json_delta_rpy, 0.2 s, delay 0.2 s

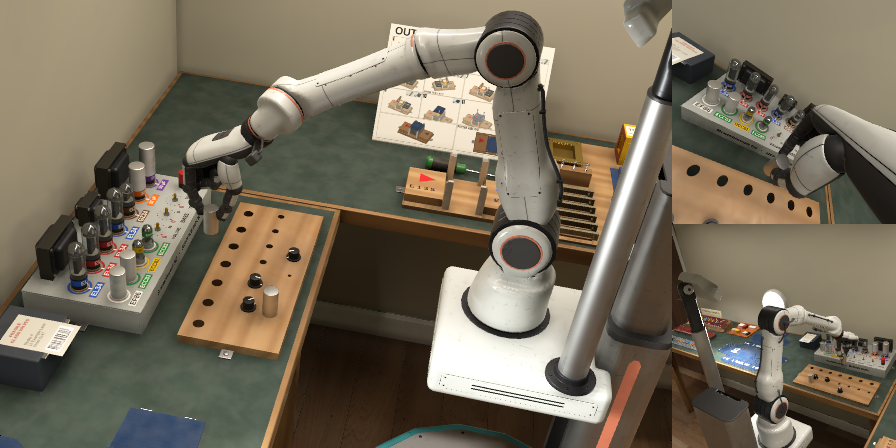R 663 -37 141, 1 0 -100, 99 -12 1, 11, tips 21 43 177, 22 87 178, 9 64 89, -15 61 80, -31 59 72. Base. Camera 232 1339 1152, 10 -81 -58, -98 -19 9

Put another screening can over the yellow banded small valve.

{"arm": {"position": {"x": 33.6, "y": 29.1, "z": 11.5}, "rotation": {"roll": 0.0, "pitch": -0.2, "yaw": -0.9}, "grip": 0.00}}
